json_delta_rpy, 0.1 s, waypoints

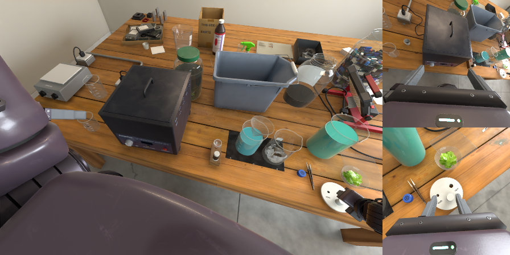R 486 -447 89, 54 -21 -82, -36 -93 0, 47. L 205 437 418, 67 -11 -73, 15 -95 28, 110. Base. Camera 118 31 728, 51 26 -82, 44 -90 0

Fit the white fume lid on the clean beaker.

{"right": {"position": {"x": -1.1, "y": -6.3, "z": -5.7}, "rotation": {"roll": -0.3, "pitch": 0.0, "yaw": -2.3}}, "left": {"position": {"x": 0.1, "y": 0.7, "z": -0.3}, "rotation": {"roll": 0.0, "pitch": -0.1, "yaw": 0.0}}, "base": {"forward": 0.0, "left": -0.4, "turn_left": 0.0}}
